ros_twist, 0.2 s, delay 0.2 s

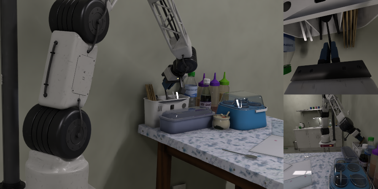R 771 443 184, 0 69 -72, -100 0 0, 7. Camera -557 -1260 558, 56 80 -19, 82 -57 4

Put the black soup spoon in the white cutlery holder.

twist: {linear: {x: 0.001, y: -0.008, z: -0.076}, angular: {x: 0.00, y: 0.00, z: 0.00}}
gripper: {position: 0.000}
